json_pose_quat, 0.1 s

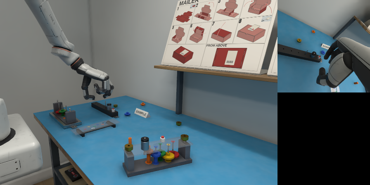R 544 280 99, 6 -1 -100, 93 -35 6, 21, tips 24 37 154, 24 96 157, 9 62 105, -14 57 94, -30 55 84. Base. Camera 93 -605 361, 61 76 -23, 78 -62 -1
{"arm": {"position": [0.544, 0.280, 0.099], "rotation": [0.023, 0.821, 0.570, 0.023], "gripper": 0.021, "thumb": [0.024, 0.037, 0.154], "index": [0.024, 0.096, 0.157], "middle": [0.009, 0.062, 0.105], "ring": [-0.014, 0.057, 0.094], "little": [-0.030, 0.055, 0.084]}, "base": [0.000, 0.000, 0.000]}

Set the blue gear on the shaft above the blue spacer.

{"arm": {"position": [0.568, 0.267, 0.093], "rotation": [0.025, 0.863, 0.504, 0.020], "index": [0.024, 0.096, 0.156], "ring": [-0.015, 0.057, 0.093]}}
